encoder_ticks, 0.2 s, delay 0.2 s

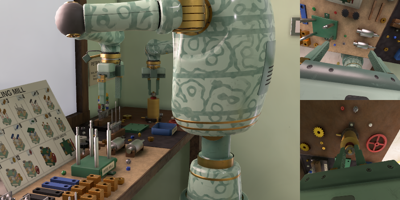R joints 38 67 -45 89 101 -98 -69, 420 -478 138, -1 0 -100, -92 -40 1, 25. L joints 92 35 -102 124 109 -96 120, 345 118 221, 1 1 -100, 2 -100 -1, 110. Torso joints 411. Base. Camera -320 1424 491, 36 -91 -19, -93 -37 1
2480,2815,1540,3057,3202,929,1263,25,3090,2450,884,3463,3292,952,3417,110,411,0,0,2048

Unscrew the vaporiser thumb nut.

2460,2807,1571,3056,3197,914,677,0,3090,2450,884,3463,3292,952,3417,110,411,0,0,2048
